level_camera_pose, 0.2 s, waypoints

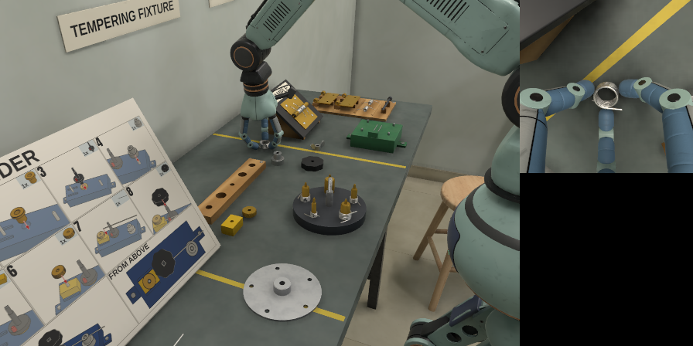R -8 489 1038, 8 98 16, -13 17 -98, 31, tips 0 -23 146, 21 12 146, -20 12 146. Base. Camera 1357, -2 49 87, 100 4 0
R498622510508598516487517402031t500500500i500500500m500500500 B500500500

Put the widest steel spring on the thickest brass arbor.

R498623509504600507486508401008t500508497i490494496m510494496
